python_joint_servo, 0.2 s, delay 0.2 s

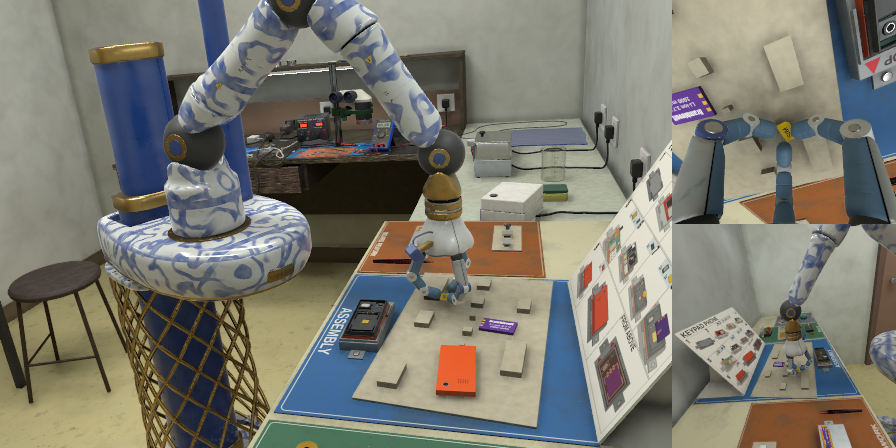R joints -22 42 6 106 -8 32 -123, 465 207 17, 0 0 -100, -92 40 0, 19, tips 0 -18 133, 15 9 132, -15 9 132. Torso joints 540. Base. Camera 1035 -498 474, -73 61 -32, 66 74 -10
arm.servo_j([-0.386, 0.737, 0.110, 1.849, -0.138, 0.562, -2.147])
arm.gripper.move(0.019)
arm.move_thumb(0.000, -0.018, 0.133)
arm.move_index(0.015, 0.009, 0.132)
arm.move_middle(-0.015, 0.009, 0.132)
torso.move(0.540)
base.move(0.000, 0.000, 0.000)

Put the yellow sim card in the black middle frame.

arm.servo_j([-0.375, 0.707, 0.114, 1.865, -0.135, 0.578, -2.148])
arm.gripper.move(0.016)
arm.move_thumb(0.000, -0.016, 0.132)
arm.move_index(0.014, 0.009, 0.131)
arm.move_middle(-0.015, 0.009, 0.131)
